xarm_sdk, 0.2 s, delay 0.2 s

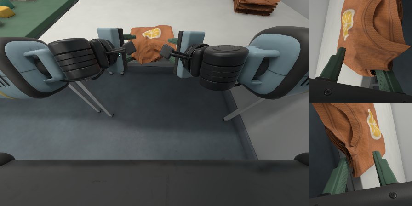R 594 -57 831, 86 34 -38, 41 -3 91, 42. L 614 78 827, 83 -41 -38, -41 2 -91, 50. Base. Head 0 60. Camera 253 0 1052, 50 0 -87, 0 -100 0
right.set_servo_cartesian([593.7, -57.4, 831.4, 112.3, -9.3, 107.9])
right.set_gripper_position(322)
left.set_servo_cartesian([614.0, 78.1, 827.5, -112.8, -8.9, -112.4])
left.set_gripper_position(386)
base.move(0.0, 0.0, 0.0)
head.move(0.0, 60.3)

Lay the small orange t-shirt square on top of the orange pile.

right.set_servo_cartesian([592.7, -57.5, 824.1, 112.4, -9.2, 107.8])
right.set_gripper_position(191)
left.set_servo_cartesian([610.3, 78.1, 819.5, -112.8, -8.9, -112.3])
left.set_gripper_position(193)
base.move(0.1, 0.0, 0.0)
